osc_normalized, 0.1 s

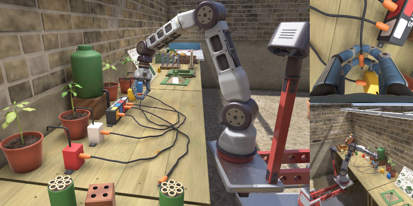R 760 -257 53, 14 22 -97, 97 16 18, 2, tips 19 -9 148, 18 9 148, -18 12 146, -18 -12 146. Base. Camera 686 881 409, 0 -95 -33, -100 1 -1

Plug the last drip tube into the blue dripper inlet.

[-0.039, -0.020, 0.022, -0.107, -0.032, 0.039, 1.00, 0.000, 0.000, 0.000, 0.000, 0.000, 0.000, 0.000, 0.000, 0.000, 0.000, 0.000, 0.000, 0.000, 0.000, 0.000]
